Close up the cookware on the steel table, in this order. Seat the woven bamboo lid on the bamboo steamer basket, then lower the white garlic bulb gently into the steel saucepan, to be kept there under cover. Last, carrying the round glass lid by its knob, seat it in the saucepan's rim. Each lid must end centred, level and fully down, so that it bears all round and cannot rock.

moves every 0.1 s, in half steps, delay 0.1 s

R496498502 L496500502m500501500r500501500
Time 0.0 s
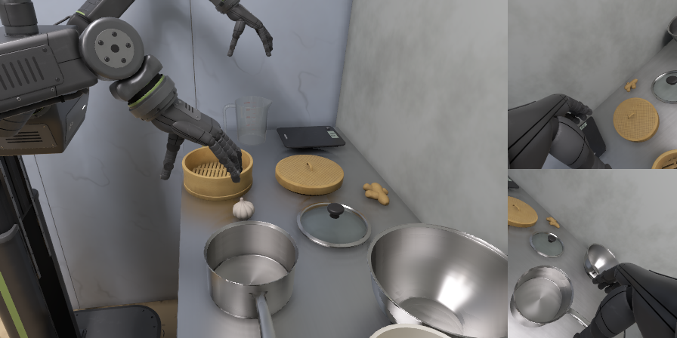C529 R483567369500600500599500515081t513490603i518589604m503590605r489590602l476588586e395536329 L499550496500600500401500485081t513510603i518411604m503411605r489410602l476412586e422504547

L506512501t500494501i500506501m500506500r500506500l500504502
L519530500t500489501i500511501m500512500r500512500l500509504
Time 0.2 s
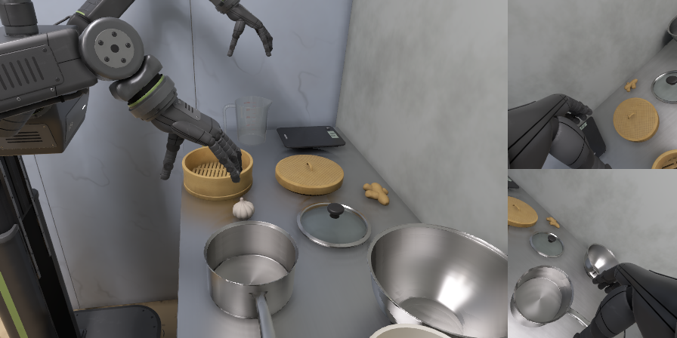C529 R483567369500600500599500515081t513490603i518589604m503590605r489590602l476588586e395536329 L499550496500600500401500485081t513510603i518411604m503411605r489411602l476412586e422504547

L539556498499500497500t500488501i500512501m500512500r500512500
L555580494500500496500t500488500i500511500m500512500r500512500l500505502
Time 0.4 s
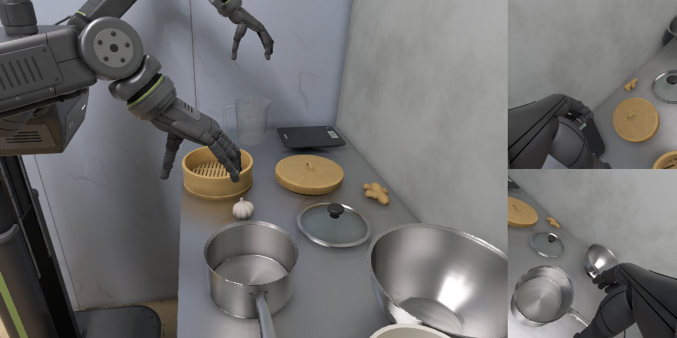C529 R482566369500600500599500515081t513490603i518589604m503590605r489590602l476588586e395536329 L501553496500600500401500485070t513502605i518420606m503419605r490419602l476418589e423505547

L567598494501500494500t500489500i500511500m500512500r500512500l501507502e556540473
L572606493t500488500i500511500m500512500r500512500l501511502e562548467
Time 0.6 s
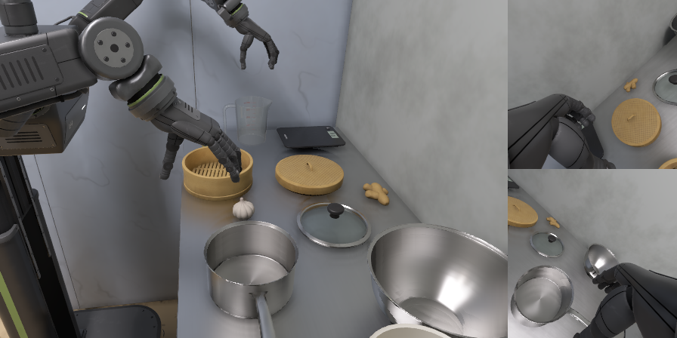C529 R483566369500600500599500515081t513490603i518589604m503590605r489590602l476588586e395536329 L506560495501600500401501485057t513496605i518426606m503426605r490426602l476421590e427508545

R497498501 L572610493501500494500t500488500i500511500m500511500r500511500l500511502e562554463
L572610493t500493500i500503500m500501500r500505500l500508501e563562461
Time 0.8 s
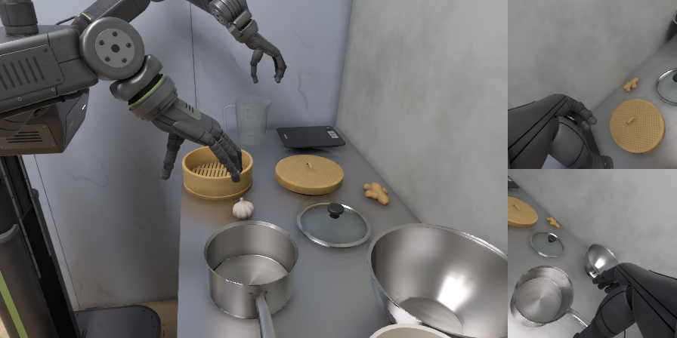C529 R483567369500600500599500515081t513490603i518589604m503590605r489590602l476588586e395536329 L513569494502600501401502485042t513489605i518433606m503434605r490434602l477429591e432511543

L572612493500500493500t502477495i500511498m500505499r500504500l500507500e563568459
L575612492500500493500t500499500i500503500m500503500l500504500e560574455
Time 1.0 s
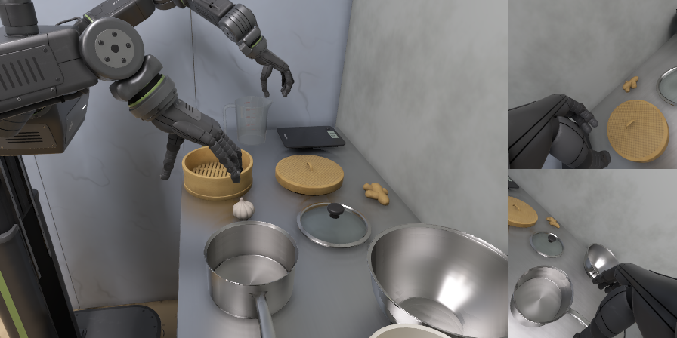C529 R483566369500600500599500515081t513490603i518589604m503590605r489590602l476588586e395536329 L519578493503600501401503485034t513483605i518437606m503436605r490437602l477434592e437516540

L575612492500500493500t500491498i500508499m500505499e558580451
L575612492500500493500t499508502i500497501m500501501l500501500e556598454
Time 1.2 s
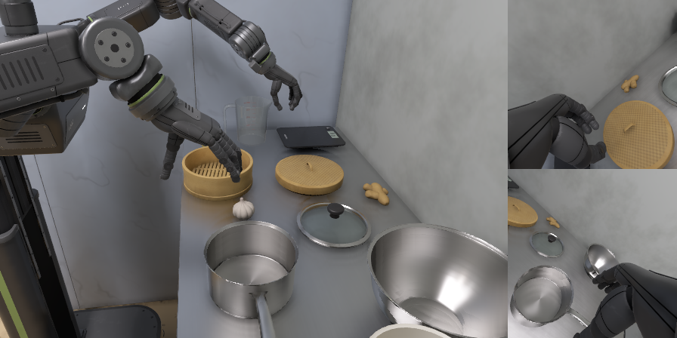C529 R483566369500600500599500515081t513490603i518589604m503590605r489590602l476588586e395536329 L525587492504600501401504485023t513476603i518441605m503439605r490439602l477437592e442522536

L575610492e550620460
L572612493501500494500m500499500e544630454
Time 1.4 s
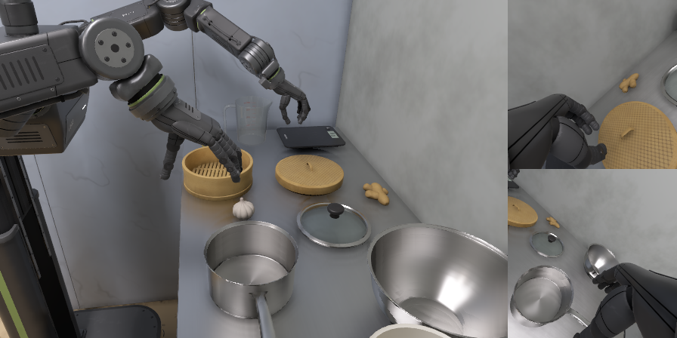C529 R483566369500600500599500515081t513490603i518589604m503590605r489590602l476588586e395536329 L532597491506600501401506485024t513477604i518442605m503440605r490439602l477437592e446529532

L566606496501500494500t500503500i500499500e535620446
L556594497e524602442
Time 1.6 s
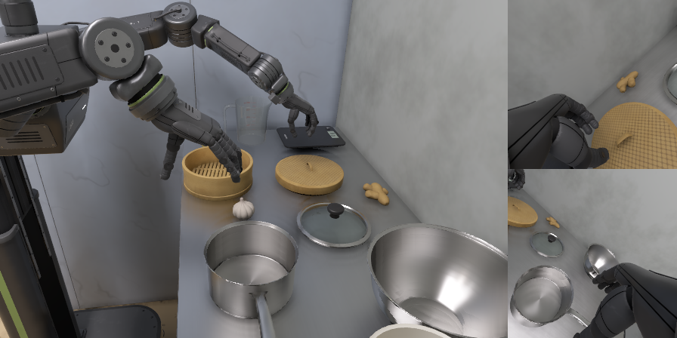C529 R483566369500600500599500515081t513490603i518589604m503590605r489590602l476588586e395536329 L538606490506600501401507485029t513481605i518439606m503439605r490439602l477437592e450539529

L539566498e515570448
L521536501
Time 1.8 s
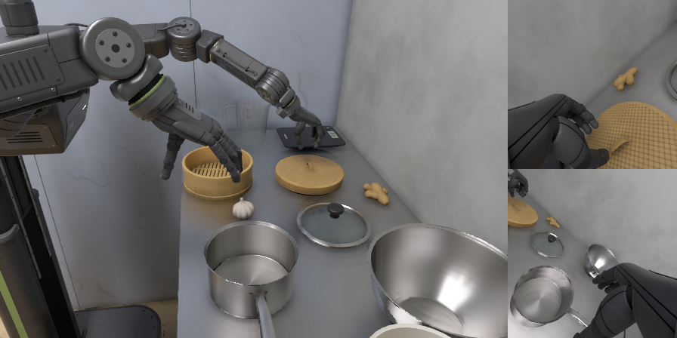C529 R483566369500600500599500515081t513490603i518589604m503590605r489590602l476588586e395536329 L543614490507600501401507485030t513482604i518440606m503439605r490439602l477437592e453548524

hold
hold
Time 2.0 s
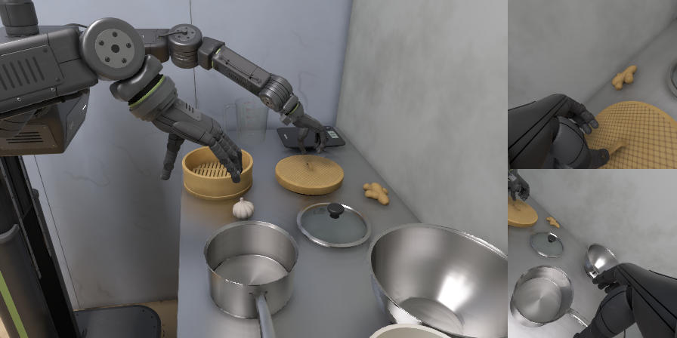C529 R483567369500600500599500515081t513490603i518589604m503590605r489590602l476588586e395536329 L545617490508600501401508485030t513482604i518440606m503439605r490439602l477437592e454552521

hold
L497498501
hold
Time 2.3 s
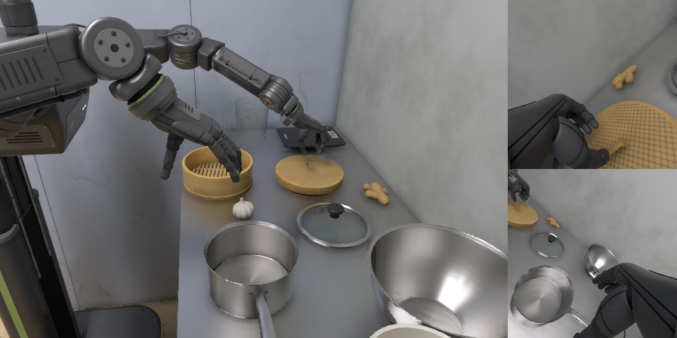C529 R483566369500600500599500515081t513490603i518589604m503590605r489590602l476588586e395536329 L545617490508600501401508485030t513482604i518440606m503439605r490439602l477437592e454553520

hold
hold
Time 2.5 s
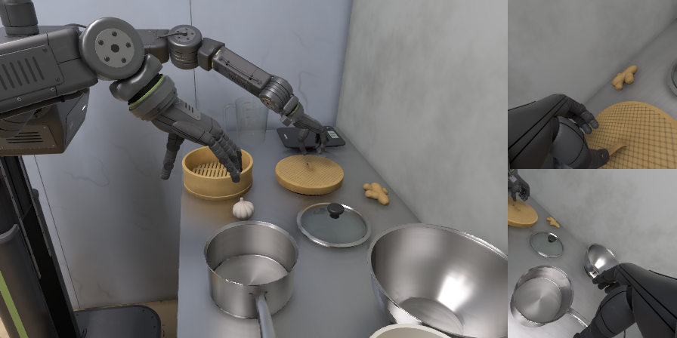C529 R483566369500600500599500515081t513490603i518589604m503590605r489590602l476588586e395536329 L545617490508600501401508485030t513482604i518440606m503439605r490439602l477437592e454553520

L495496501
hold
hold
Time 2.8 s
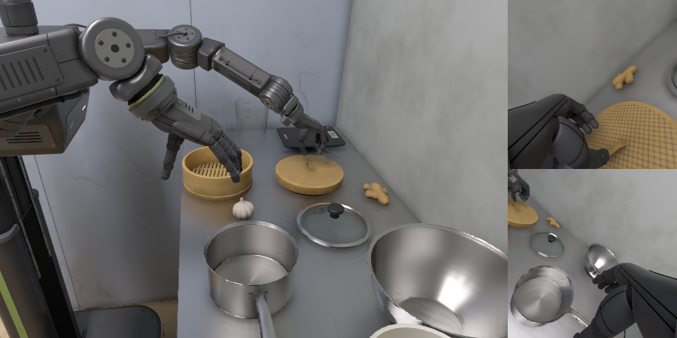C529 R483566369500600500599500515081t513490603i518589604m503590605r489590602l476588586e395536329 L545617490508600501401509485030t513482604i518440606m503439605r490439602l477437592e454553520

L496498502
hold
